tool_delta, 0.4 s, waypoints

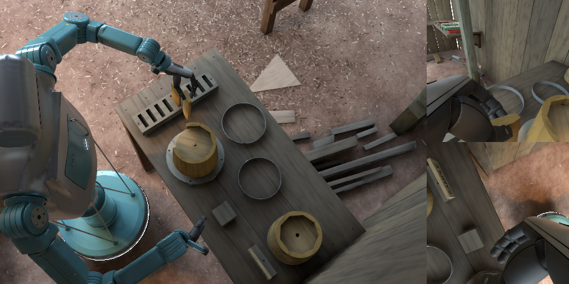R -13 1452 257, 49 42 76, -23 91 -35, 29, tips 15 24 124, 21 69 125, 4 69 125. L -72 1470 737, 16 74 -65, -95 -7 -31, 11, tips 15 -34 124, 21 -60 125, 5 -59 125. Base. Camera 1683, 2 94 35, 100 -2 0

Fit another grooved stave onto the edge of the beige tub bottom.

R500500500500500500501t500500501i500500500m500500500 L581611576473497531489t502484495i500511496m500506497
